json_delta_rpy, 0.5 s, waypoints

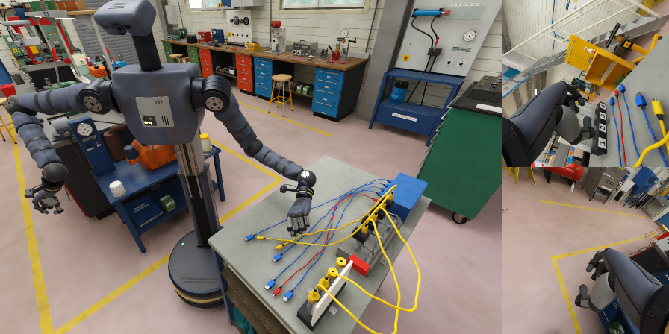R 291 -480 122, 11 3 -99, -4 -100 -4, 17, tips 17 25 106, 17 69 108, 6 43 74, -10 40 66, -21 40 59. L 383 524 126, 64 14 -75, -68 56 -47, 13, tips 17 -27 106, 17 -67 108, 6 -43 75, -10 -40 66, -21 -39 59. Base. Camera 901 412 807, -81 -7 -59, -6 100 -4

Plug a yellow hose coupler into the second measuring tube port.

{"right": {"position": {"x": 0.1, "y": -1.2, "z": -0.5}, "rotation": {"roll": -0.2, "pitch": 0.2, "yaw": 0.0}, "thumb": {"thumb_x": -0.1, "thumb_y": -0.2, "thumb_z": 0.1}, "index": {"index_x": 0.1, "index_y": 0.3, "index_z": -0.2}, "middle": {"middle_x": 0.0, "middle_y": 0.1, "middle_z": 0.0}, "ring": {"ring_x": 0.0, "ring_y": 0.0, "ring_z": -0.2}, "little": {"little_x": 0.2, "little_y": 0.0, "little_z": -0.3}}, "left": {"position": {"x": -54.5, "y": -90.1, "z": -38.4}, "rotation": {"roll": -10.6, "pitch": 29.0, "yaw": 13.2}, "grip": 0.13, "thumb": {"thumb_x": 0.8, "thumb_y": 0.0, "thumb_z": 0.3}, "index": {"index_x": -0.1, "index_y": 0.2, "index_z": 0.0}, "middle": {"middle_x": 0.1, "middle_y": 0.1, "middle_z": -0.5}, "ring": {"ring_x": -0.1, "ring_y": 0.3, "ring_z": -0.3}, "little": {"little_x": 0.4, "little_y": -0.3, "little_z": -0.8}}, "base": {"forward": 1.0, "left": 0.0, "turn_left": 0.0}}
